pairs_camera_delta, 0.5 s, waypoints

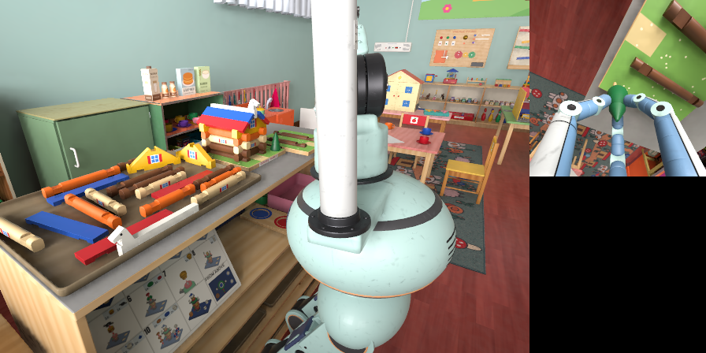R 256 -250 1268, -3 91 42, -83 -26 49, 22, tips 0 -20 147, 16 9 147, -16 9 147. Base. Camera 1197, 1 -92 -40

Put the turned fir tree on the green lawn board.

position x=-1 y=+17 z=+7 rotation rx=+0.2 ry=+0.0 rz=-0.1 grip=-15 thumb thumb_x=+0 thumb_y=+7 thumb_z=-3 index index_x=-11 index_y=-6 index_z=-6 middle middle_x=+12 middle_y=-6 middle_z=-6 | base forward=+0 left=+0 turn_left=+0.0
